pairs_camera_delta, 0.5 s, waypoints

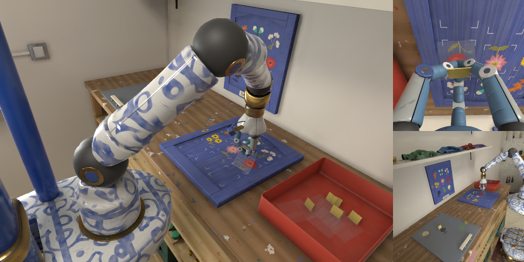R 172 70 868, -4 84 55, -10 -55 83, 0, tips 0 -8 144, 6 1 145, -6 4 145. Base. Camera 593, 3 -85 -53

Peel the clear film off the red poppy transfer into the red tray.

position x=+3 y=-42 z=-56 rotation rx=-0.6 ry=+4.1 rz=+2.5 grip=+16 thumb thumb_x=+0 thumb_y=+16 thumb_z=-10 index index_x=-23 index_y=-11 index_z=-18 middle middle_x=+24 middle_y=-14 middle_z=-19 | base forward=+0 left=+0 turn_left=+0.0
